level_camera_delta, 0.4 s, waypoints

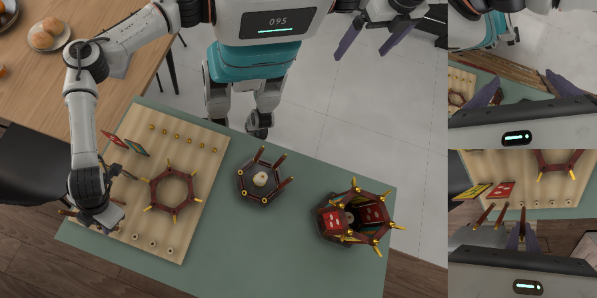R -297 778 33, -18 94 -29, 85 0 -53, 15. L 422 589 505, 0 100 0, 99 0 16, 128. Base. Camera 1772, 5 94 33, 100 -5 0

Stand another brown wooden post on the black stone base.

R653486529500500500486 L500500500
